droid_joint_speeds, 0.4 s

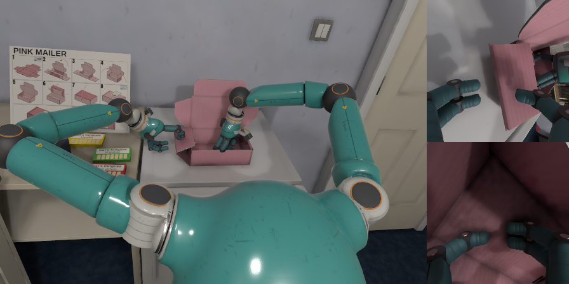R joints 143 48 -104 92 -64 69 111, 533 -26 1, 2 8 -100, -72 70 4, 21, tips 0 -20 128, 12 18 129, -12 19 130. L joints 114 96 -81 116 -50 41 -67, 524 164 55, 26 -71 -66, -23 -71 67, 46, tips 0 32 129, 12 -31 131, -12 -31 131. Torso joints 321. Base. Camera -311 214 627, 81 -18 -55, -15 -98 11

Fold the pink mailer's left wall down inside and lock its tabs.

[0.00, 0.00, 0.00, 0.00, 0.00, 0.00, 0.00, 0.81, 0.000, 0.000, 0.000, 0.000, 0.001, 0.003, 0.000, 0.000, 0.000, 0.06, -0.22, 0.01, 0.07, -0.23, -0.16, 0.34, 0.64, 0.000, 0.000, 0.000, 0.000, 0.000, 0.000, 0.000, 0.000, 0.000, 0.000, 0.000, 0.000, 0.000]
